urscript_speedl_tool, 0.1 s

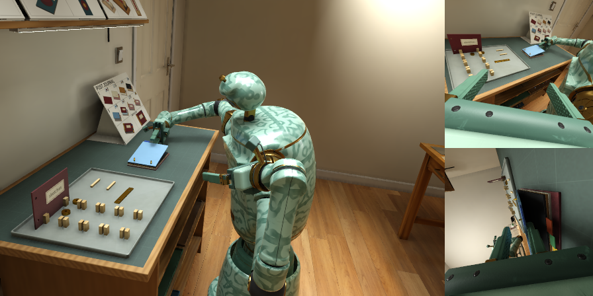R -251 574 1440, -12 22 -97, 4 98 22, 30. L 48 387 816, -63 32 71, 75 -1 66, 110. Base. Camera 632, 4 37 93, 99 -11 0

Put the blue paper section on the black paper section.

speedl(in_tool([0.000, 0.000, -0.009, 0.00, 0.00, 0.00]), a=5) # right
rq_move(186) # right
speedl(in_tool([0.000, 0.000, 0.000, 0.00, 0.00, 0.00]), a=5) # left
rq_move(0) # left
set_base([0.000, 0.000, 0.00])
